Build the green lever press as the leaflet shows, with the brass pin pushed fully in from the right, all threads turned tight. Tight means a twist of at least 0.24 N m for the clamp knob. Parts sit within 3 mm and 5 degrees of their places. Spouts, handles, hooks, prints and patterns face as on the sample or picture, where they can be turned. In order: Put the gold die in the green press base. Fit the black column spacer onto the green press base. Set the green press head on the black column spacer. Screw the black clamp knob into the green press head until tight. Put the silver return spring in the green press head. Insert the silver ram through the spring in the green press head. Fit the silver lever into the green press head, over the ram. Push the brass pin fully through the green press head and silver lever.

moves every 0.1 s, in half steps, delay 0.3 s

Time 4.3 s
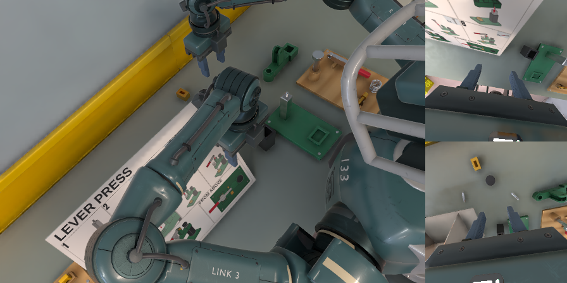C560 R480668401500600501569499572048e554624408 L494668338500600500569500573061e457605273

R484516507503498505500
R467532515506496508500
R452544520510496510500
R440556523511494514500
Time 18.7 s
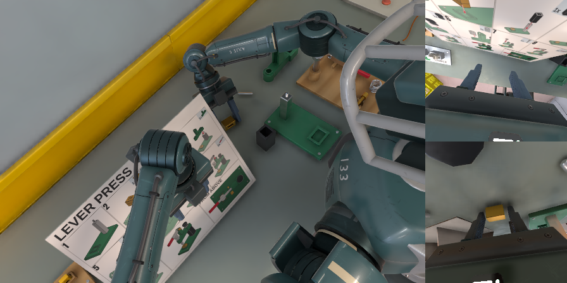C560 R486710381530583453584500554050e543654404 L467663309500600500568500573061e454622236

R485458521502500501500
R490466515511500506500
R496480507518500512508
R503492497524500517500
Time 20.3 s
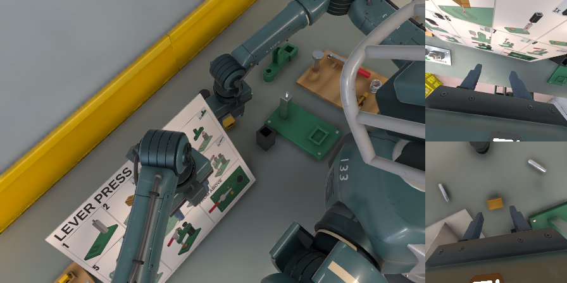C560 R486701381493599510584500554058e554629410 L467663309500600500568500573061e454622236

hold
hold
hold
hold
R499510504
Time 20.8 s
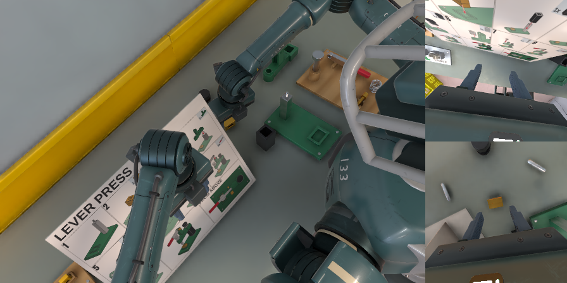C560 R487701380490598514584501554058e554628410 L467663309500600500568500573061e454622236

R499522507501502498489
R498532509
R496538507
R496534505
R497526503
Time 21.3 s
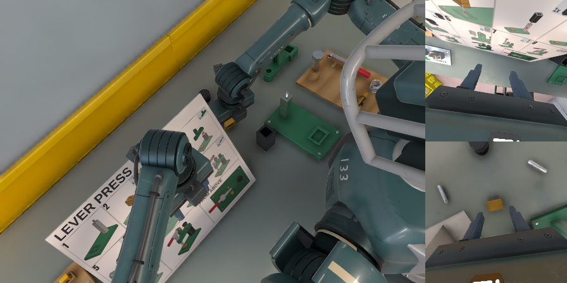C560 R486704381491598515585500553051e554629410 L467663309500600500568500573061e454622236

R499514502
hold
R500500500
R500500500500500500460
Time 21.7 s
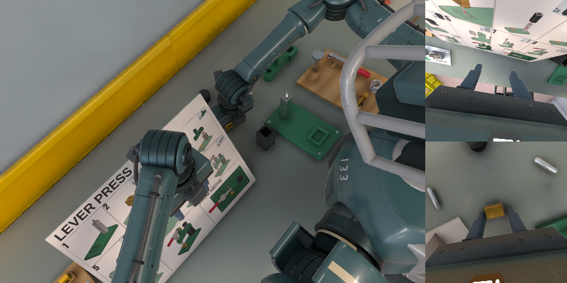C560 R486710382491598515585500553047e552633410 L467663309500600500568500573061e454622236

R500500500500500500460
R500500500500500500460
R500500500500500500466
hold
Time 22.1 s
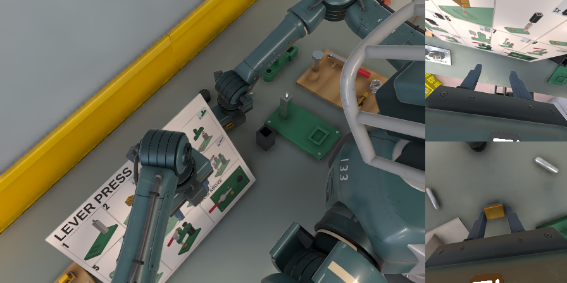C560 R486711382491598515585500553038e552634410 L467663309500600500568500573061e454622236

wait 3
R500490500
R500480500498500499500
R503474497488502495500
R506476492475506493500
R506484489469506490500
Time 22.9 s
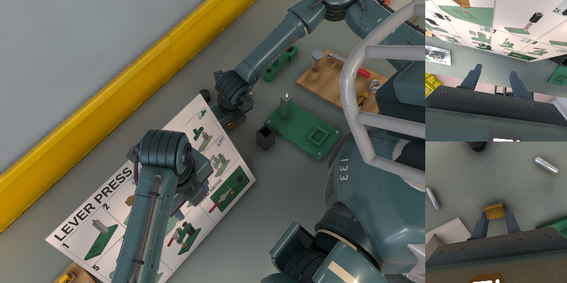C560 R486710382491598515585500553034e553633410 L466663309500600500568500573061e454622236

R506490489468506489500
R507492488467508486500
R509494489467508486500e506520508
R507494488467508486500
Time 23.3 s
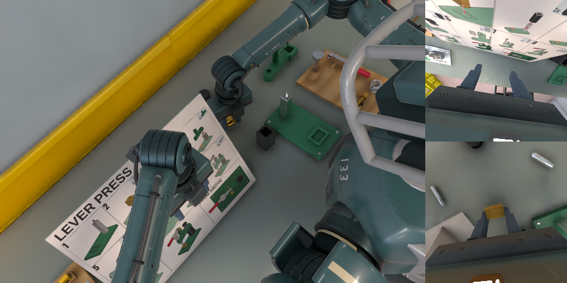C560 R487705381496600499586504550034e555635412 L467663309500600500568500573061e454622236

R506494489467508486500
R508496491467506486500
R508496491470506486500
R506498489470508486500
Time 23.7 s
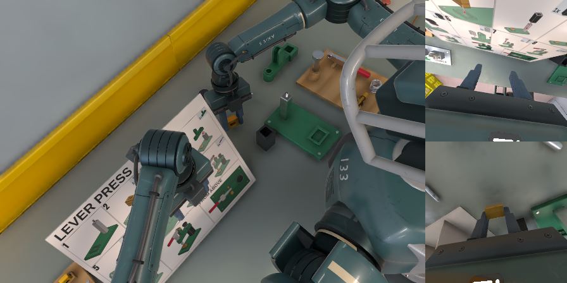C560 R488704378505596474590507543034e556640414 L467662309500600500568500573061e454621236

R506498489469506485500
R508498491469506485500
R505498491469506485500
R505502491468506482500
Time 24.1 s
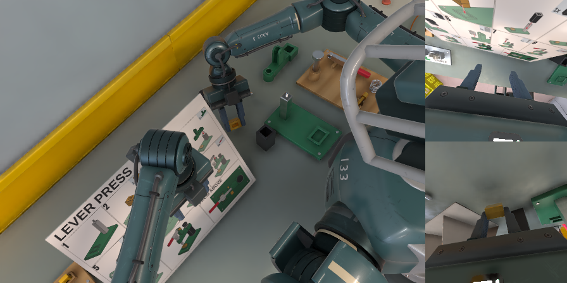C560 R490703375513586451593507537034e556647415 L467663309500600500568500573061e454622236

R505504491470504483500
R504504495476504485500
R503506497480502489500
R501510498
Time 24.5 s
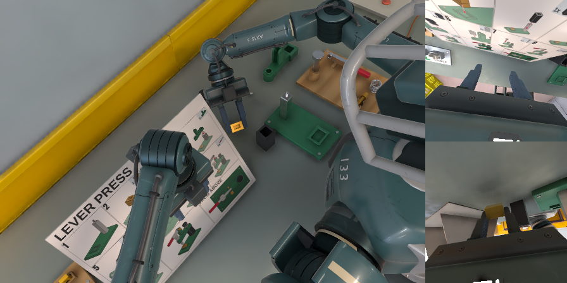C560 R491703373520569431595503531034e554655413 L467663309500600500568500573061e454622236

R500514500498500499500
R500516500
R500516500
hold
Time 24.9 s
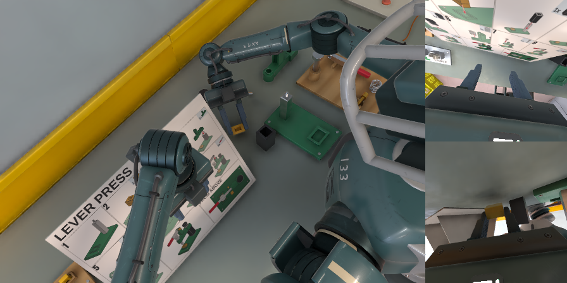C560 R492704373524557421596500530034e552661411 L466663309500600500568500573061e454622236

R500504500
hold
hold
R500504500500500500516
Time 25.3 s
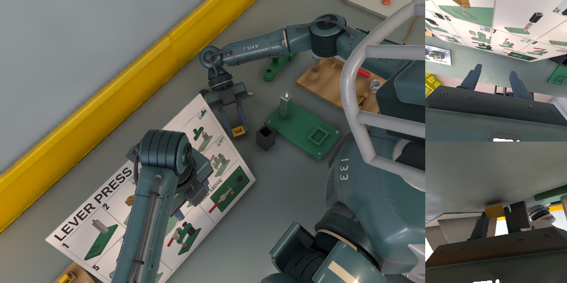C560 R492707373525556421596500530034e552662410 L467663309500600500568500573061e454621236

hold
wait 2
R500500500
hold
hold
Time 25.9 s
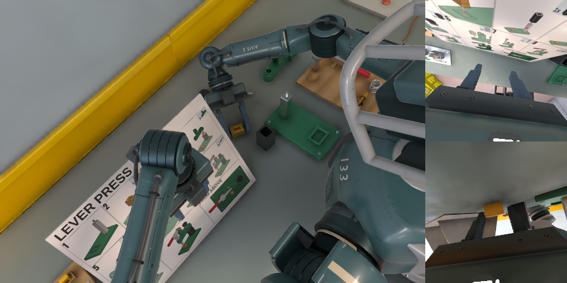C560 R492707373525556421596500530050e552663410 L466663309500600500568500573061e454622236

hold
R497492510
R494484523
R488474537
R485468544502500501508
R489472535510500503500
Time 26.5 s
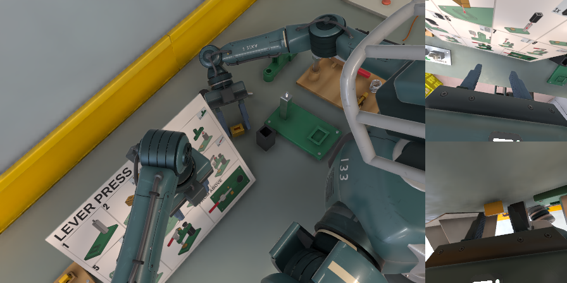C560 R491706374525556421596500530050e552662410 L467663309500600500568500573061e454622236

R495482519521500506500
R498492506529500508500e520456519
R501496498535500511500
R502496494535500511500
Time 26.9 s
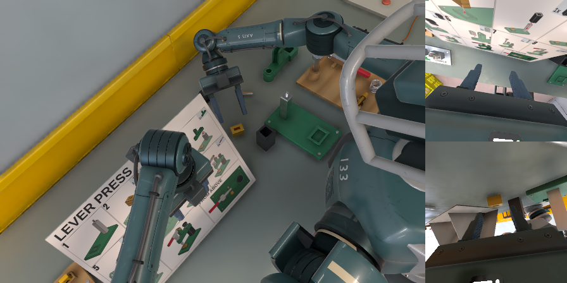C560 R489700382523561424596500529058e549658408 L466663309500600500568500573061e454622236

R502498491535500511500
R502498491537500512500
R502498491534500512500
R501496493528500510500
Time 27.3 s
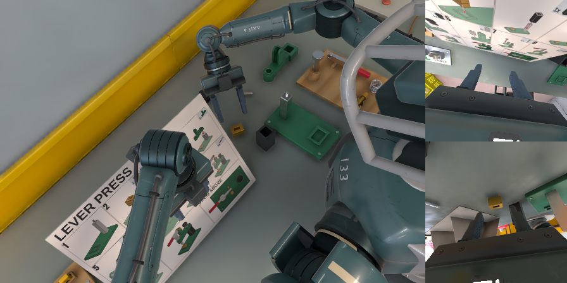C560 R489699382518580443596500529058e553649413 L467663309500600500568500573061e454622236

R502498494523500506500
R501498498513500503500
hold
R500500500
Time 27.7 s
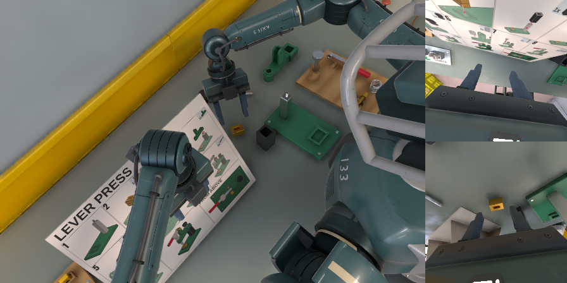C560 R489699380511593464596500529058e557641414 L467663309500600500568500573061e454622236

hold
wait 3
R501510498
R502520494500498500489
R505532488
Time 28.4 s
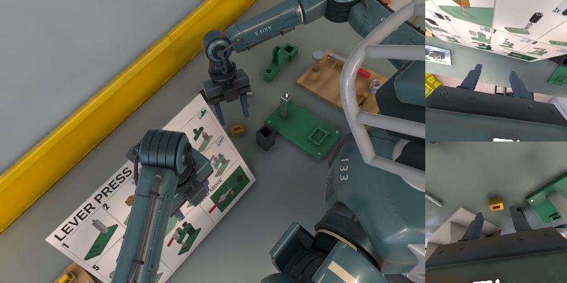C560 R489699380510594467596500529058e557639414 L467663309500600500568500573061e454622236

R506538487
R506532489
R504522493
R501512496
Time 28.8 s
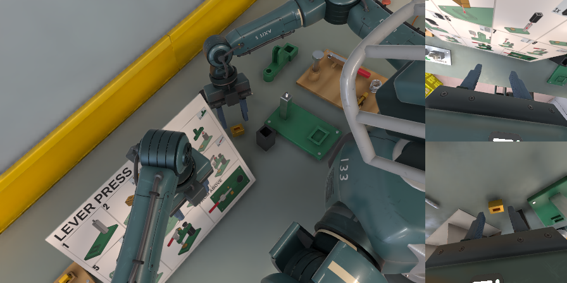C560 R490703378510594467595500530047e556641414 L467663309500600500568500573061e454622236

hold
hold
R500500500500500500460
R500500500500500500460
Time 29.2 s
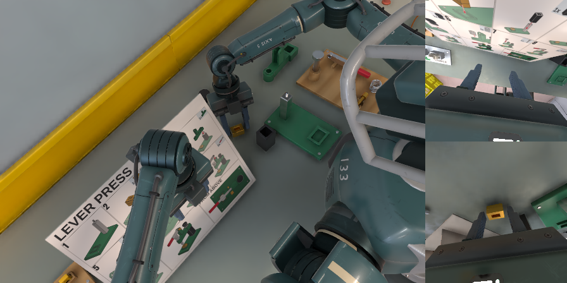C560 R491708377510594467595500530047e556643415 L467663309500600500568500573061e454622236

R500500500500500500460
R500500500500500500466
hold
hold
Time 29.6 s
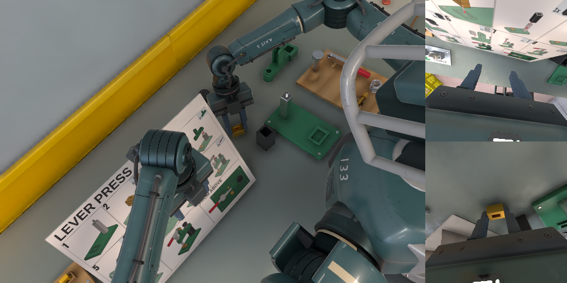C560 R491708376510594467595500530034e556643415 L467663309500600500568500573061e454622236

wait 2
R500488500
R500470500
R506444499500498500500e507466501
R515424497500496500500e516454503
R535420495500492500500
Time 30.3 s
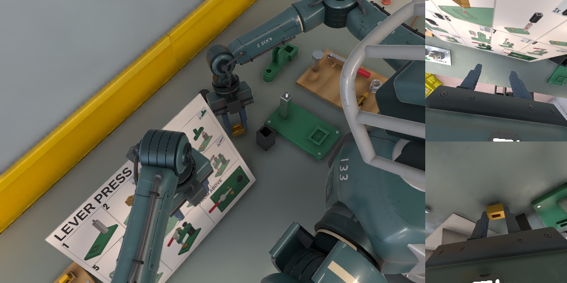C560 R491706376510594467595500530034e556643415 L466663309500600500568500573061e454622236

R554430490500486500500
R578454486500478500500
R595480482500474500500
R603502481500472500500e561494524
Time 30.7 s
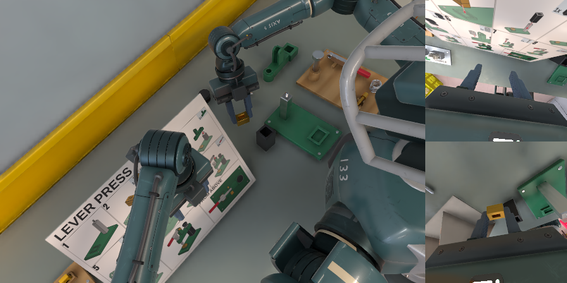C560 R496691375511594468594500535034e560635416 L466663309500600500568500573061e454622236

R606518481500472500500e560500521
R605528480498472499500e559508520
R602534480498472499500
R592536482500474497500
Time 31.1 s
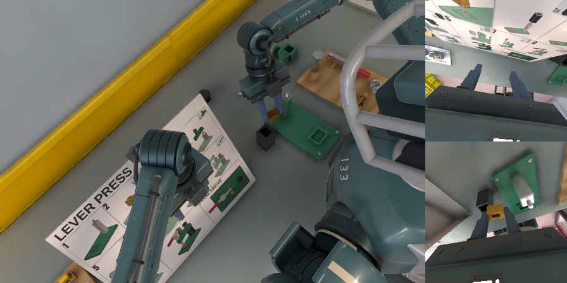C560 R517688372517594472585501552034e573631421 L467662309500600500568500573061e454622236

R577534485498478496500
R550528489498486499500
R528522494498492499500
R511510499498496499500
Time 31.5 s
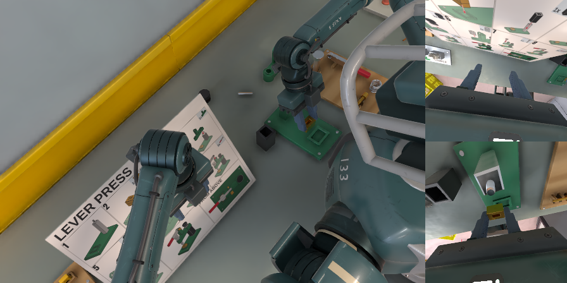C560 R539695368523594475573500568034e585634425 L467663309500600500568500573061e454622236

R502502501500498500500
R500500500
hold
hold
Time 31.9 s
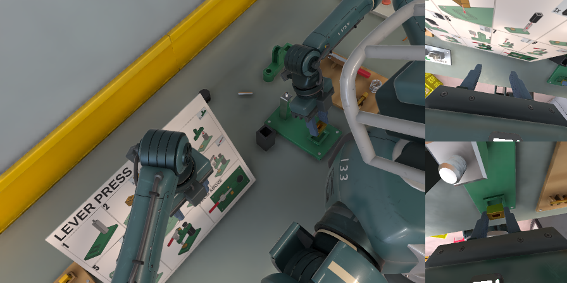C560 R544699367525594476569500573034e589637426 L466663309500600500568500573061e454622236

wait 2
R501510498
R503520497501502498500
R503522497
R500520497
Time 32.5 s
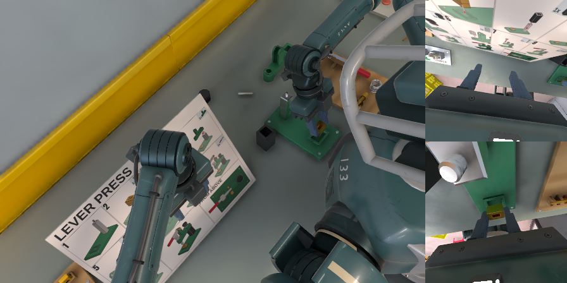C560 R544699366525594476569500573034e589637426 L467663309500600500568500573061e454622236

R500518497e499502502
R500516500
R500510500
hold
